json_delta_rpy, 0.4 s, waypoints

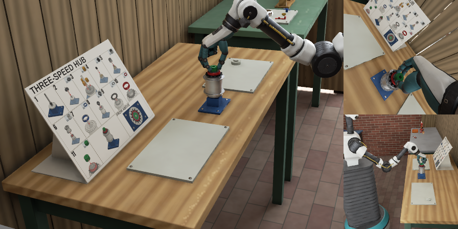R 623 -279 149, 0 1 -100, 100 3 1, 17, tips 14 32 123, 24 64 125, 5 65 124, -10 40 59, -21 39 54. Base. Camera 751 1228 735, 2 -89 -45, -100 1 -6

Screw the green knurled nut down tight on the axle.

{"arm": {"position": {"x": 0.4, "y": 0.0, "z": -0.1}, "rotation": {"roll": -0.3, "pitch": 0.3, "yaw": -49.4}, "grip": 0.03, "thumb": {"thumb_x": 4.0, "thumb_y": 14.9, "thumb_z": -4.9}, "index": {"index_x": -1.5, "index_y": -8.8, "index_z": -3.0}, "middle": {"middle_x": 0.4, "middle_y": -7.8, "middle_z": -3.0}, "ring": {"ring_x": 0.0, "ring_y": 1.4, "ring_z": -2.2}, "little": {"little_x": -0.1, "little_y": 1.2, "little_z": -2.4}}, "base": {"forward": -0.1, "left": -0.1, "turn_left": 0.0}}
